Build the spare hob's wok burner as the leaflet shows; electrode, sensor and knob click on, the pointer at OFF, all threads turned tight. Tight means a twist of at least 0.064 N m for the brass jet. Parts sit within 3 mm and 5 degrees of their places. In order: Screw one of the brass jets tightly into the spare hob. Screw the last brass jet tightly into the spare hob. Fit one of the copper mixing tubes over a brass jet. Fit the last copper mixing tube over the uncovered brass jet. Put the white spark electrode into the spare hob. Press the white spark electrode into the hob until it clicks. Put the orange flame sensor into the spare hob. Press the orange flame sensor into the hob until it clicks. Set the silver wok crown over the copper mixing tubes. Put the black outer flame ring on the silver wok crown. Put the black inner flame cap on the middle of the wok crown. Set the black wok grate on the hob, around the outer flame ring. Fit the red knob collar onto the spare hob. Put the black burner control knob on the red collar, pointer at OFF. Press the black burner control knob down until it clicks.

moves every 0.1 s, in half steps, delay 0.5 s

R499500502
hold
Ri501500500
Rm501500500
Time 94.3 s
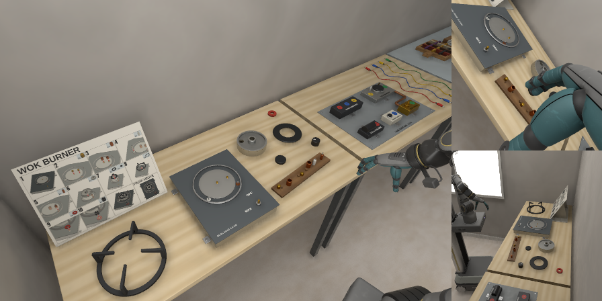C546 R605660376500600500424500565081t513490603i520589604m505590605e611619285

Ri502500500m502500500
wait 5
R499494502
R499480502e500482500
R499466502e500464500
R499458502e500452500
R499464502e500458500
R499478502
hold
hold
hold
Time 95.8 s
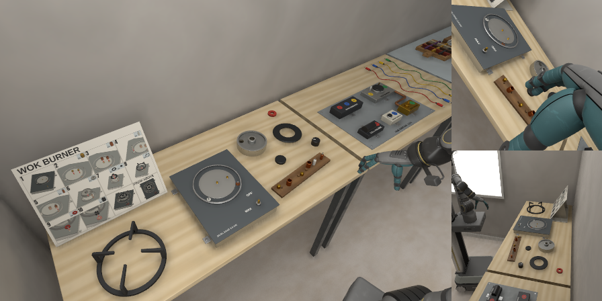C546 R605657376500600500424500565081t513490603i520589604m505590605e611617285

B503499498
B511498494
B523495489
B535493483
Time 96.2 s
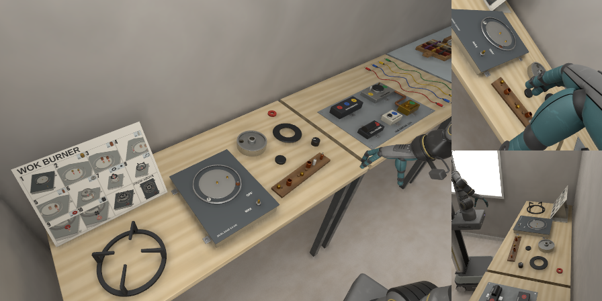C546 R605652376500600500424500565081t513490603i520589604m505590605e611611285

B544490478
B552488473
B559486470
B563485468
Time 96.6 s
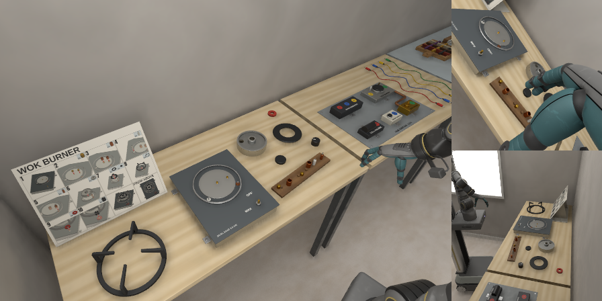C546 R605652378500600500425500566081t513490603i520589604m505590605e610612287

R498500504 B565484467
B566484466
B564485467
B560487470
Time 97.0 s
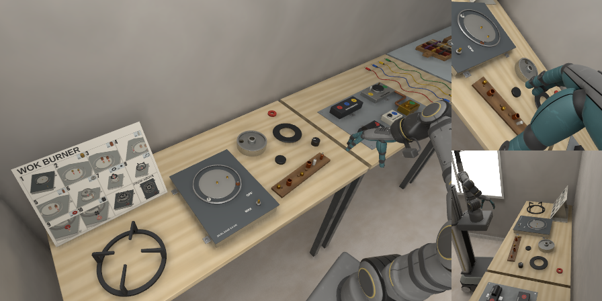C546 R599652395500600500430500571081t513490603i520589604m505590605e599611302

B553488473
B545490477
B536492481
B526494487
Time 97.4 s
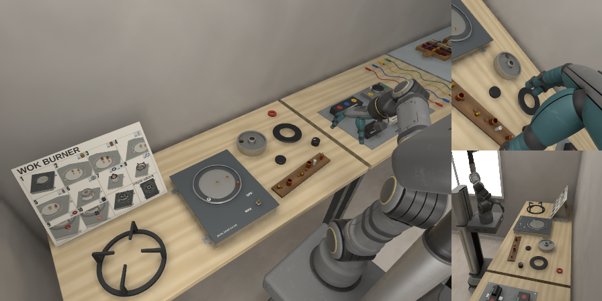C546 R594652420500600500437500578081t513490603i520589604m505590605e585612326

B514497493
hold
hold
hold
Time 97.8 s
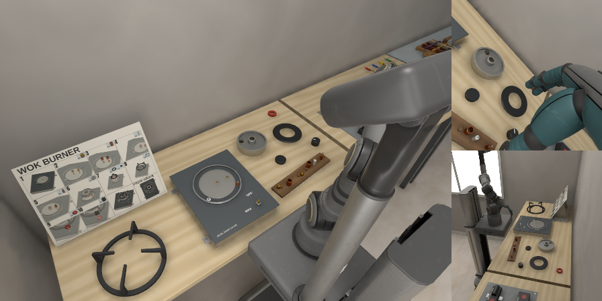C546 R591652440500600500443500582081t513490603i520589604m505590605e574612348

hold
hold
R494510499500490500500t500505501i500492501m500494500
R486522496500476500500t500511501i500486501m500489500
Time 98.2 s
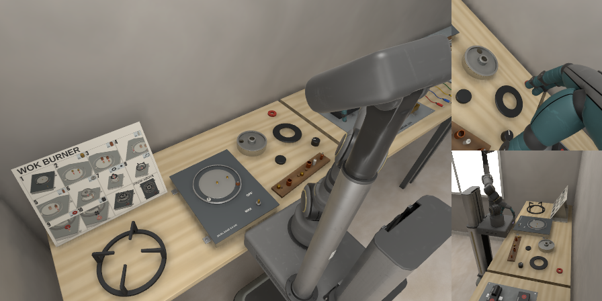C546 R590652444500600500445500583081t513490603i520589604m505590605e571612355

R474546490500452500500t500512501i500487500m500488500
R462566487500432500500t500512500i500489500m500488500
R449586481500412500500t500511500i500488500m500488500
R442598477500398500500t500512500i500488500m500488500
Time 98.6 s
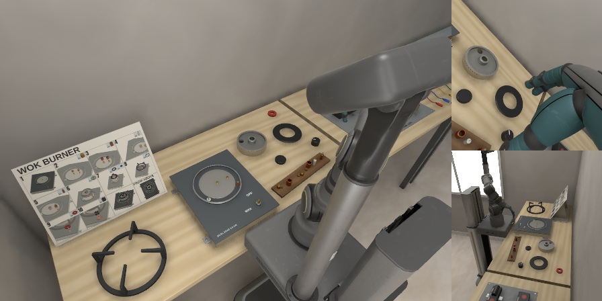C546 R590652444500600500445500583081t513490603i520588604m505589605e571612355

R439604474500390500500t500512500i500490500m500488500
R438606473500386500500t500510500i500495500m500495500
R438606473500386500500t500503500i500497500m500495500
R436606472500386500500t500503500m500497500
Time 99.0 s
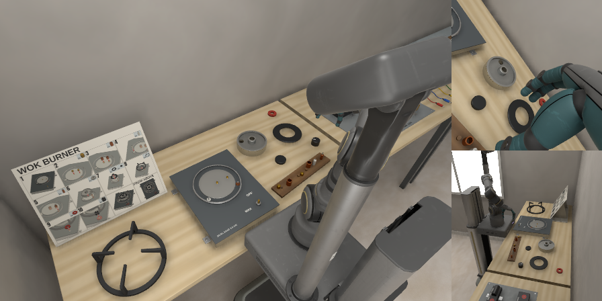C546 R586660442500600500423500564056t513504605i520572605m505575605e573611357

R438606473499386502500t501509498i500494499m500494499
R438608473499386502500t500502500i500499500m500499500
R438608473500386500500i500501500
R438606473500388500500
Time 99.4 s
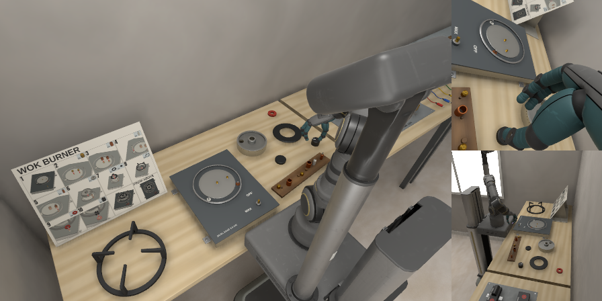C546 R576678437500600500400500506032t513517605i520561605m505563605e574610367

R441598475500396500500
R447588477500406500500
R460566481500428500500
R473546487500450500500
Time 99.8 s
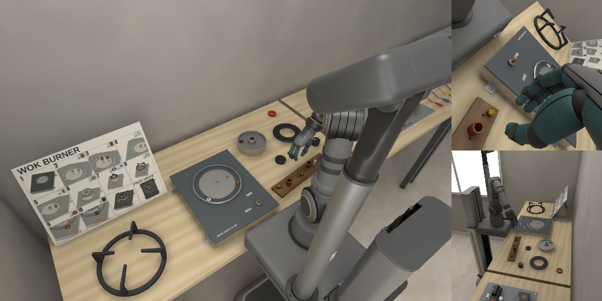C546 R565696432500600500418500443024t513521604i520557605m505559605e570611382

R486524493500472500500
hold
hold
hold
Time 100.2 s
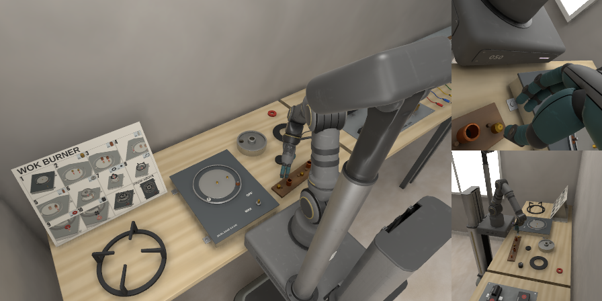C546 R556712428500600499465500406028t513519605i520559605m505560605e563615393

R499510502
R497522501
R495540502502502501500
R494552504
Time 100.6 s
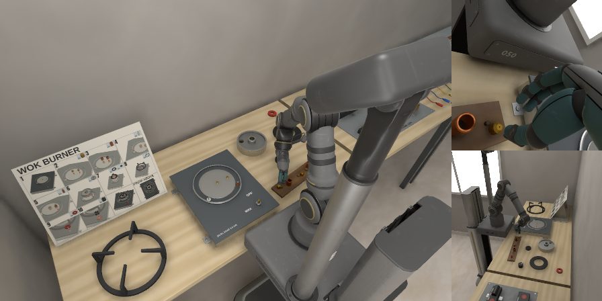C546 R553717426500600500481500402028t513519605i520559605m505560605e559617397

R495554502
R496548503
R497536501
R499526502e504512520
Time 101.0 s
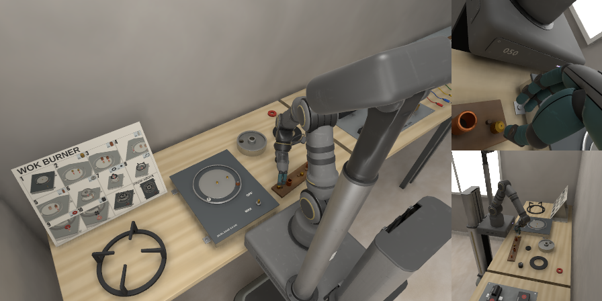C546 R553719427500600500481500402028t513519605i520559605m505560605e559617397

R500514500
hold
hold
hold
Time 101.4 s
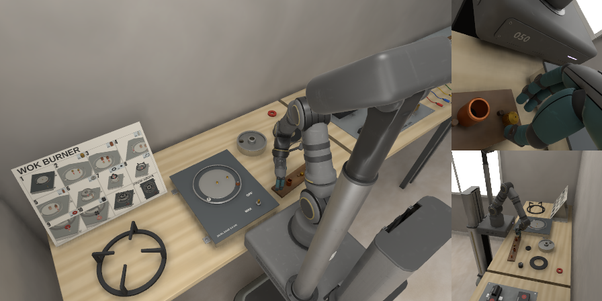C546 R552728427500600500480500402028t513519605i520559605m505560605e557621403

Rt500503500i500498500m500497500
R500500500498498499500t500506500i500495500m500495500
Rm500495500
Rt500505500i500495500m500495500
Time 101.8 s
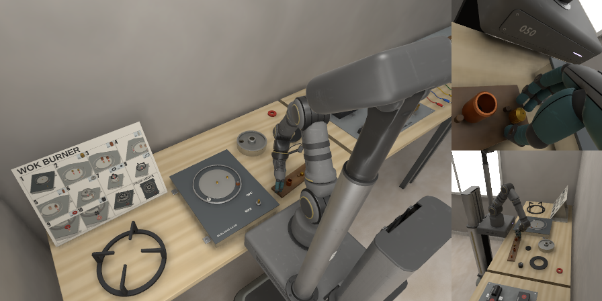C546 R552730427500600500481500402028t513519605i520559605m505560605e557622405

Rt500505500i500495500m500495500
Rt500505500i500495500m500495500
Rt500505500i500495500m500495500
Rt500502500i500499500m500499500
R500496500t500507497i499497498m500498498
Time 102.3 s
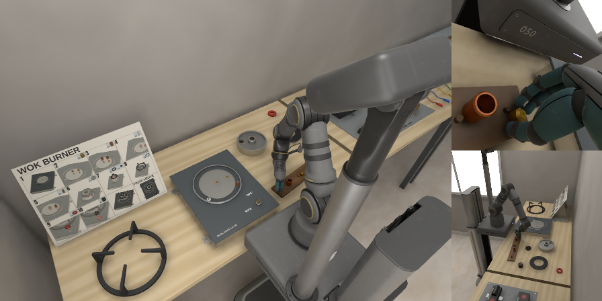C546 R552730427500600500481500402018t513524605i520555605m505555605e557622405

R500492500t501514495i499494498m500495497
R500484500t502516494i499492497m500493497
R497476501500498500500
R484468501500490500500i498491497
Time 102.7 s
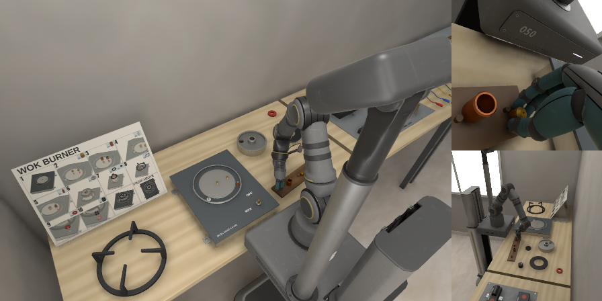C546 R552730427500600500481500402009t513528605i520550606m505549606e557622405

R464462501500480500500
R436462499499462502500
R411462500499446502500i498491497
R388466498500430500500
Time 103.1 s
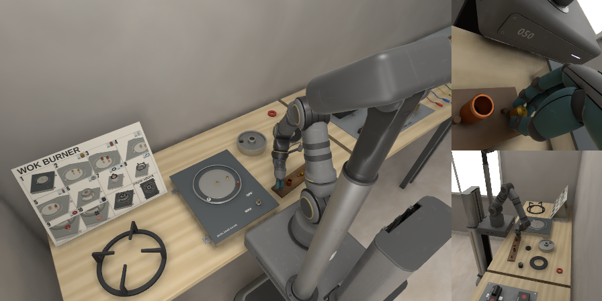C546 R552729427500600500481500402006t513531604i521551605m505549605e557622405

R374470500500422500500
R366476499500418500500
R364480498499418502500
R364486498499418502500e436540514
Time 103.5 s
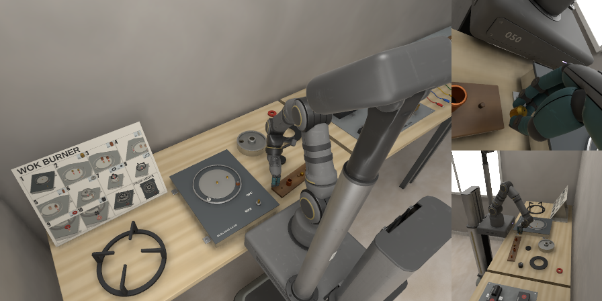C546 R545723427500600500495500400006t513531604i520551605m506548605e557620401

R365490496499418502500e442550526
R373494498502422501500e451556534
R388496498502430501500e458560538
R414498499501448503500e469552534
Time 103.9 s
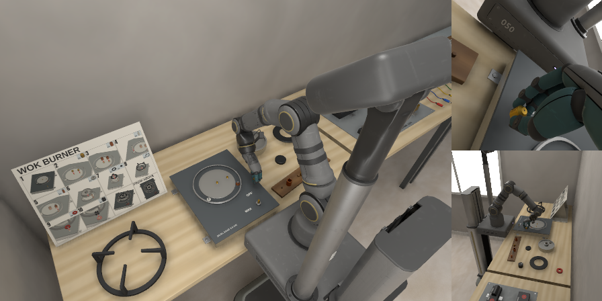C546 R524718426500600500540500408006t513531604i521550605m506548605e548622400

R442498501499464502500e479542526
R468498503e491524515
hold
R497500501502498501500
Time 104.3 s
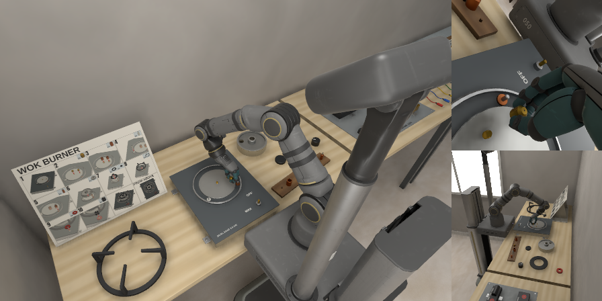C546 R501716426501600500577499437006t513531604i521550605m506548605e538630404

hold
hold
hold
hold
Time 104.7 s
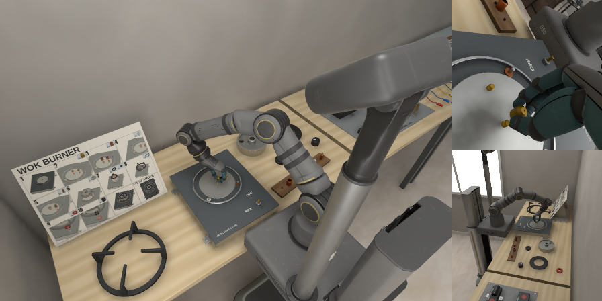C546 R491716426500600499589500454006t513531604i521550605m506548605e533637409

R502498501
R504498502i498490496
hold
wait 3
R497502501496500498500
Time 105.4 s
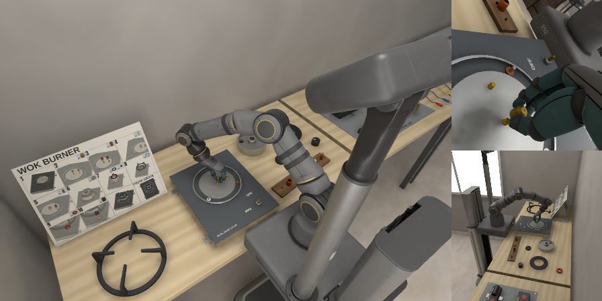C546 R491716426500600500589500454006t513531604i521550605m506548605e533637409

R495506502495500496500
R492512503493500492500
R492516503493500492500
R495516502494500493500
R497516501
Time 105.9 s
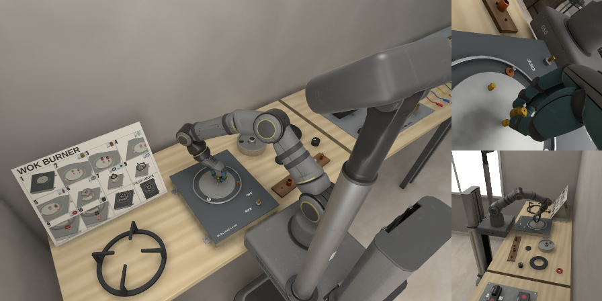C546 R492716426500600500589500454005t513531604i521550605m506548605e533637409

R500512500
R501508503
R501504503
hold
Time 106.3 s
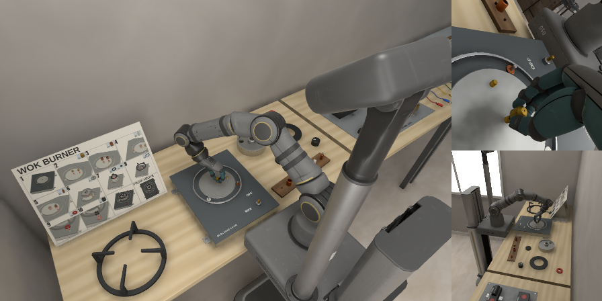C546 R490718426503600497589495454005t513531604i521550605m506548605e531641410

hold
hold
R504500500506542505500
R507500499511582510500
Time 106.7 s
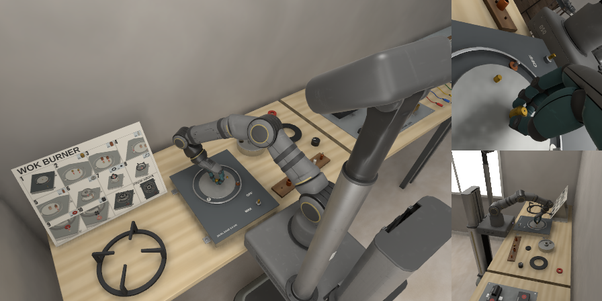C546 R490720426505600496589493454005t513531604i521550605m506548605e529644411

R507498499509598509500
R507498499505594504500
R504498500502602501500t504515495i497490497
R504498500500620500500
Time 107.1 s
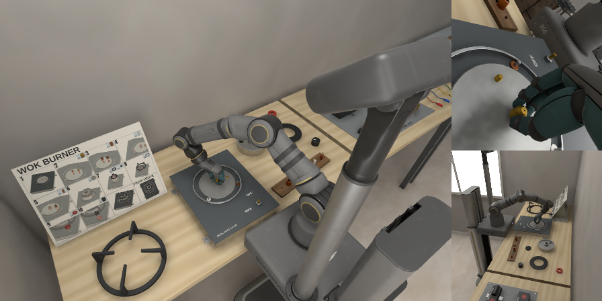C546 R490720426505600496588493454005t513531604i521550605m506548605e529644411

R504498500498634499500
R503498499498640499500
R503498499498642499500t504517494m500497499
R503498499498644499500
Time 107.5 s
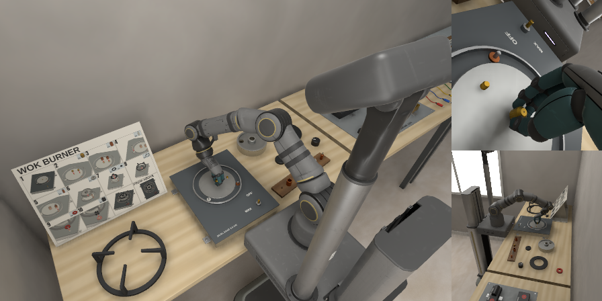C546 R490721426499600500553500415005t512530604i521549605m505547604e535640413

R503498499498644499500
R503498499498644499500
R501498498498644499500
R501498498498638499500
